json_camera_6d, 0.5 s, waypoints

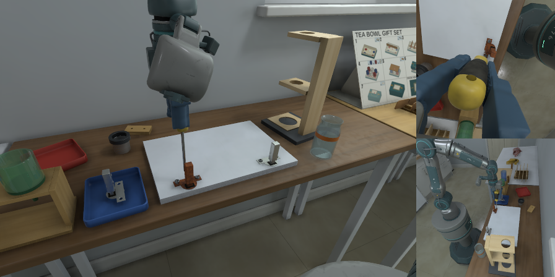R -54 -34 440, 0 84 54, 33 51 -80, 27. Base. Camera 378, 1 -85 -53
{"arm": {"position": [-0.054, -0.034, 0.440], "rotation": [0.944, -0.174, 0.279, 0.329, 0.508, -0.796], "gripper": 0.027}, "base": [0.000, 0.000, 0.000]}

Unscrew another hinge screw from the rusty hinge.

{"arm": {"position": [-0.044, -0.040, 0.450], "rotation": [0.697, 0.392, -0.601, -0.717, 0.368, -0.592], "gripper": 0.019}, "base": [0.000, 0.000, 0.000]}
